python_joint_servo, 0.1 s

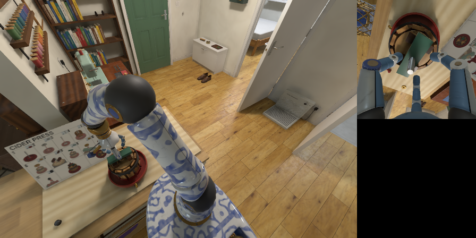R joints -23 27 4 107 -2 47 27, 452 193 230, -2 0 -100, 100 1 -2, 66, tips 0 -41 147, 35 20 146, -36 21 147. Torso joints 595. Base. Camera 5 108 856, 55 -36 -75, -55 -83 0
arm.servo_j([-0.401, 0.465, 0.065, 1.875, -0.031, 0.822, 0.472])
arm.gripper.move(0.066)
arm.move_thumb(0.000, -0.041, 0.147)
arm.move_index(0.035, 0.020, 0.146)
arm.move_middle(-0.036, 0.021, 0.147)
torso.move(0.595)
base.move(0.000, 0.000, 0.000)

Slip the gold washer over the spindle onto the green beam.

arm.servo_j([-0.400, 0.448, 0.066, 1.865, -0.030, 0.850, 0.471])
arm.move_index(0.035, 0.020, 0.147)
arm.move_middle(-0.035, 0.020, 0.146)
